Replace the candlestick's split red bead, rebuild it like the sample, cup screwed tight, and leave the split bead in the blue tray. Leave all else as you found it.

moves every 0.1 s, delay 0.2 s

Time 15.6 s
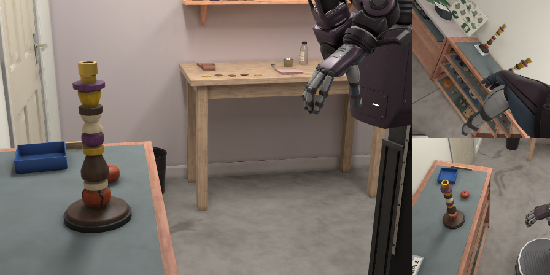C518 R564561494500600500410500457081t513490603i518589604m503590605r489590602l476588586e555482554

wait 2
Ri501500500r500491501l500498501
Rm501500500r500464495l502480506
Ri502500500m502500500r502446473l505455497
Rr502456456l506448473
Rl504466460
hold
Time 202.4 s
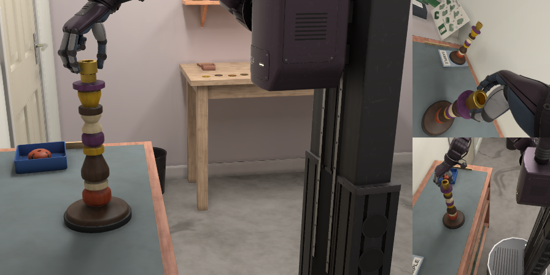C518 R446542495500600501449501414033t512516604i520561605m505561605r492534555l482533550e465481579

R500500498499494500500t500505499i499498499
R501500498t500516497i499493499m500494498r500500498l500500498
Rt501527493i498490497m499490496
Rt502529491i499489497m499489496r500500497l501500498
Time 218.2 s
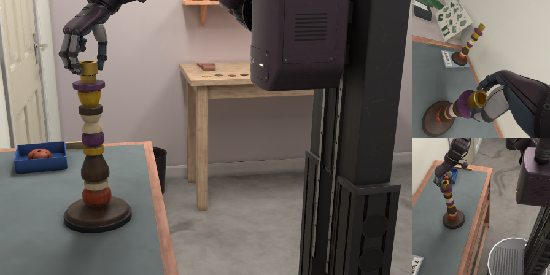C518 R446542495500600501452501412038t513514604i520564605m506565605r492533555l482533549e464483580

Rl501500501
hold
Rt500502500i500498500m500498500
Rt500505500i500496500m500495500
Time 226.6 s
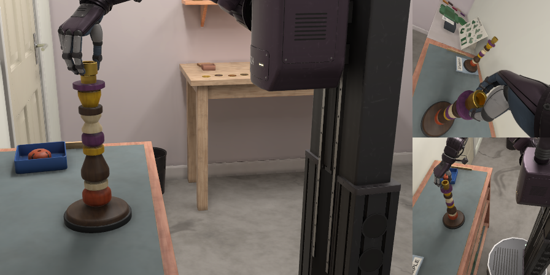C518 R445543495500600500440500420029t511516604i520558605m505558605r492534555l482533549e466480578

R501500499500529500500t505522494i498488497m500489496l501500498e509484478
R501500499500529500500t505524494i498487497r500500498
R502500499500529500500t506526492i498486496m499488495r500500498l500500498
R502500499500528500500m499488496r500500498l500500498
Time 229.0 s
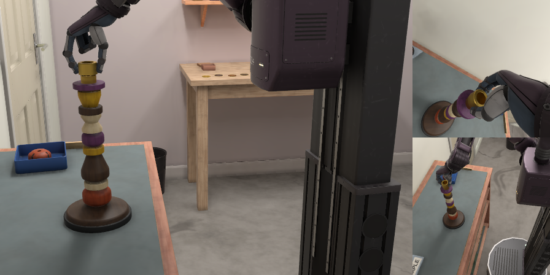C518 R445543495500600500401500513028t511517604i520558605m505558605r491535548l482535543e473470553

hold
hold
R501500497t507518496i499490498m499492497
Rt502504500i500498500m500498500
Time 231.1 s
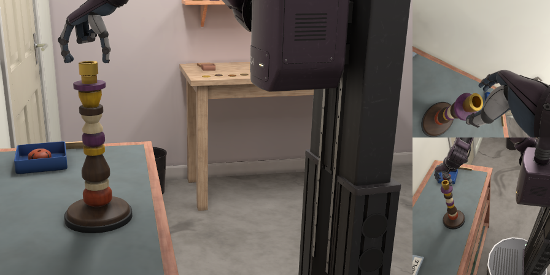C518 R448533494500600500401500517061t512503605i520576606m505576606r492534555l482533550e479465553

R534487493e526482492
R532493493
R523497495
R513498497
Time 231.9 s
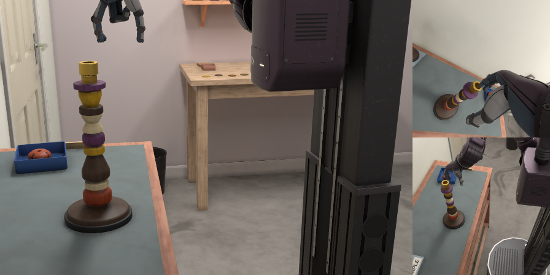C518 R463528491500600500401500517061t512503605i520576606m505576606r492534555l482533550e490457550

hold
hold
hold
hold
R500500499
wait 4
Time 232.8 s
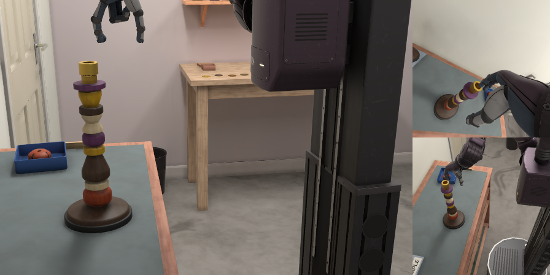C518 R462528491500600500401500517061t512503605i520576606m505576606r492534555l482533550e490457550

hold
hold
hold
hold
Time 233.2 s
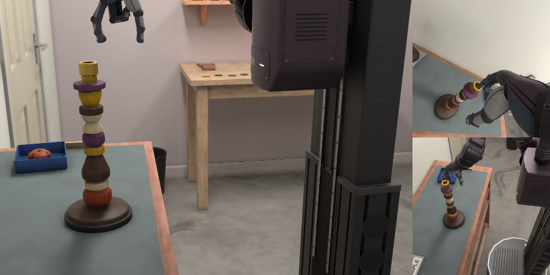C518 R462528491500600500401500517061t512503605i520576606m505576606r492534555l482533550e490457550

hold
hold
hold
hold
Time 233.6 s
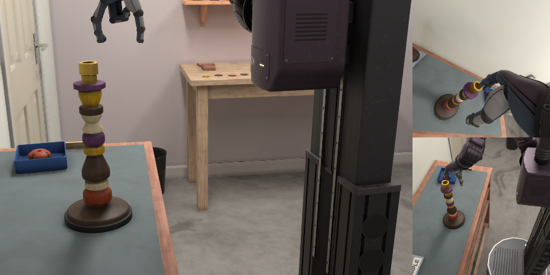C518 R462528491500600500401500517061t512503605i520576606m505576606r492534555l482533550e490457550

done
